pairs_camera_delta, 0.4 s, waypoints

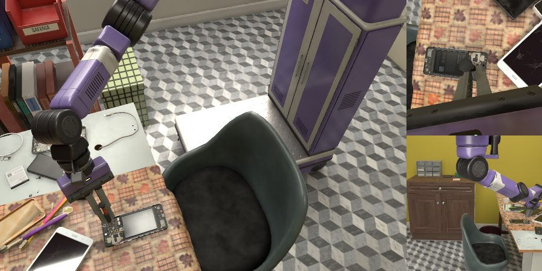R -241 197 820, 24 82 52, -79 47 -39, 10. Camera 826, 1 -63 -78

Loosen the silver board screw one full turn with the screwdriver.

position x=+5 y=-3 z=+0 rotation rx=-0.3 ry=+15.9 rz=+18.8 grip=-9
